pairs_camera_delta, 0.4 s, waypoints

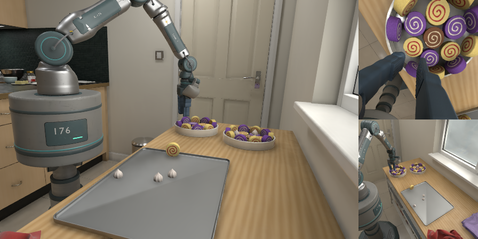R 32 -28 1179, -3 97 23, 51 21 -83, 27. Base. Camera 335, 3 -97 -23

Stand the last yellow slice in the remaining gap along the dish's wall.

position x=-25 y=+37 z=-157 rotation rx=-0.8 ry=+13.5 rz=+3.7 grip=+4 | base forward=+0 left=+0 turn_left=+0.0
